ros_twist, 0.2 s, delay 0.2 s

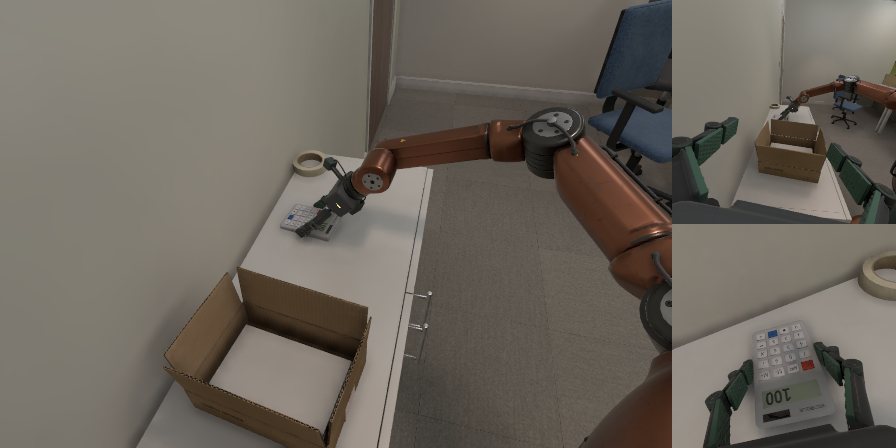R 731 -617 19, 66 -9 -75, -13 -99 0, 100. L 681 114 372, 4 -97 -22, -98 1 -21, 138. Camera 441 138 751, 20 -70 -68, -97 -26 -2

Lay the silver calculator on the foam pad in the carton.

right_twist: {linear: {x: -0.001, y: 0.005, z: 0.158}, angular: {x: 0.00, y: 0.00, z: 0.00}}
right_gripper: {position: 0.090}
left_twist: {linear: {x: 0.000, y: 0.000, z: 0.000}, angular: {x: 0.00, y: 0.00, z: 0.00}}
left_gripper: {position: 0.138}
